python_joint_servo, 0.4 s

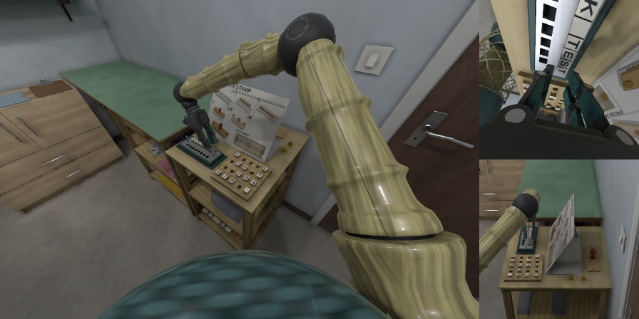R joints 118 -1 49 77 -44 -91 8, 728 84 82, -33 -35 -88, 74 -67 0, 29. Torso joints 513. Head -5 46. Camera 132 -7 564, 70 -6 -71, -8 -100 0
arm.servo_j([2.062, -0.016, 0.859, 1.345, -0.764, -1.586, 0.139])
arm.gripper.move(0.029)
torso.move(0.513)
head.move(-0.083, 0.795)

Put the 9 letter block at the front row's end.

arm.servo_j([2.186, 0.143, 0.904, 1.649, -0.833, -1.325, 0.254])
